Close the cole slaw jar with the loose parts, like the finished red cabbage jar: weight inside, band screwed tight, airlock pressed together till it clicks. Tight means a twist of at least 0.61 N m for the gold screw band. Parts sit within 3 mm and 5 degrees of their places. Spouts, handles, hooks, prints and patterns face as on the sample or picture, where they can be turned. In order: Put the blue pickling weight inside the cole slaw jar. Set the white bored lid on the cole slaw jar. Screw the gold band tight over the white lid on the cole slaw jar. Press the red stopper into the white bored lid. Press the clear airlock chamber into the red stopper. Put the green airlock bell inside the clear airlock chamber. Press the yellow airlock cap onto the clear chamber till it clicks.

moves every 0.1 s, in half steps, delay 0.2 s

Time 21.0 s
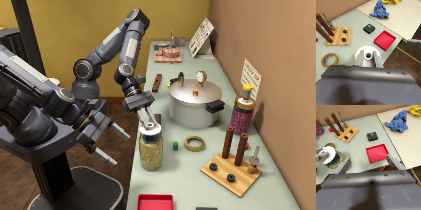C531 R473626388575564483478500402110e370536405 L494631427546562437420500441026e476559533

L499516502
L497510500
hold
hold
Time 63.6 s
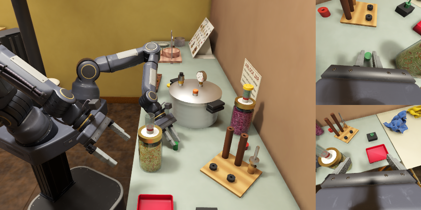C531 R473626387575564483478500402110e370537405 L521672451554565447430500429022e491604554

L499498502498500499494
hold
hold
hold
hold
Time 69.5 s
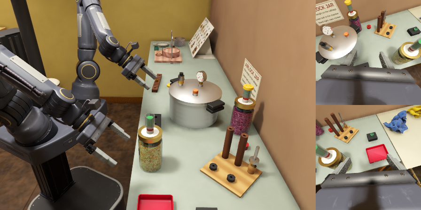C531 R473626387575564483478500402110e370537405 L495612482576563487469519407068e419534547

L511522621508468499500
L511524621507470500500
L509528620507472500500
L511530619506472502500
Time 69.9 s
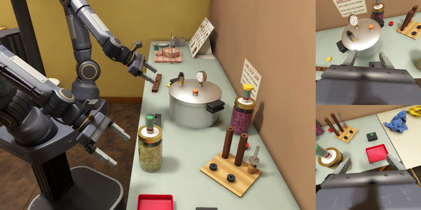C531 R473626387575564483478500402110e370537405 L498617508578562510492525403068e403533540

L512532617503474502500
L512534617503476502500
L513536613500478503500
L514538611498478503500
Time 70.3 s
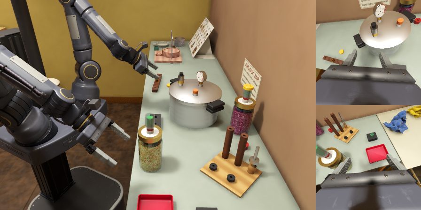C531 R473626387575564483478500402110e370537405 L500623533573563527510528405068e404532537

L515542612496478505500
L516544611495480504500
L519548607493482503500
L518550602490484503500
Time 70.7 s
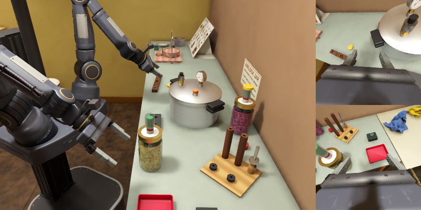C531 R473626387575564483478500402110e370537405 L504632557566566537525527407068e414532541

L519554600489486502500
L523554595489486502500
L525560595487486501500
L526564590486488499500e551548573
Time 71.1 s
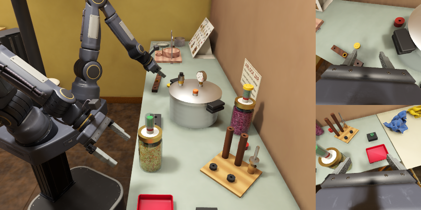C531 R473626387575564483478500402110e370537405 L508644578561570539534521408068e428536550

L525566582484490498500
L525566575484492498500
L526562560485492497500
L522554548488494496500
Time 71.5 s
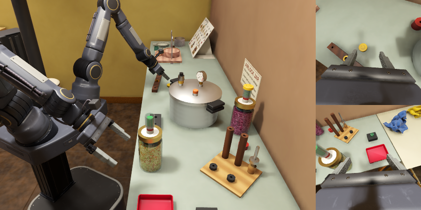C531 R473626388575564483478500402110e370537405 L514658597557574536542511410068e439546565

L519546538491496496500
L516536529492496497500
L511524515495496496500
L503512507
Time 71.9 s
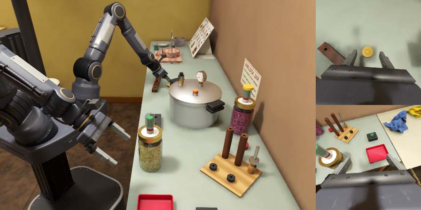C531 R473625388575564483478500402110e370537405 L519669607557576531546502411068e443558578

L497500500500500500500
hold
hold
L506514502
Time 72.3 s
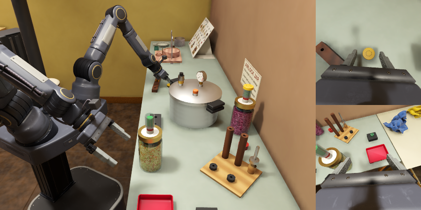C531 R473625388575564483478500402110e370537405 L520672609557576531547500412068e444562582

L512528504
L513532507
L509524504
L504512501
